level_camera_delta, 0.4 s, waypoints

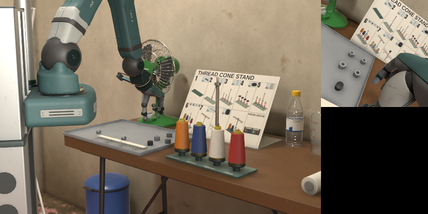R -33 357 1700, -8 99 13, 77 -2 64, 29, tips 15 17 125, 15 78 125, 6 43 74. Base. Camera 1233, 0 19 98, 100 0 0

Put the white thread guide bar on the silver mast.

R421536563509491509493t500504500i500492500m500500500 B500500500
